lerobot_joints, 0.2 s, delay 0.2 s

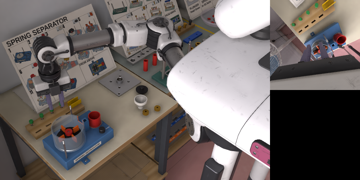R joints 31 98 -87 100 -81 91 89, 723 171 160, 0 0 -100, -34 -94 0, 28. Torso joints 639. Base. Camera -70 582 989, 53 -53 -67, -70 -71 0
{"j1.pos": 31.1, "j2.pos": 98.0, "j3.pos": -87.4, "j4.pos": 100.0, "j5.pos": -81.4, "j6.pos": 90.9, "j7.pos": 88.8, "grip.pos": 25, "t1.pos": 639.4, "forward.pos": 0.0, "left.pos": 0.0, "turn_left.pos": 0.0}

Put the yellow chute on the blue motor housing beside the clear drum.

{"j1.pos": 35.0, "j2.pos": 94.7, "j3.pos": -87.1, "j4.pos": 96.6, "j5.pos": -84.5, "j6.pos": 91.9, "j7.pos": 47.3, "grip.pos": 37, "t1.pos": 639.7, "forward.pos": -0.1, "left.pos": 0.1, "turn_left.pos": 0.0}
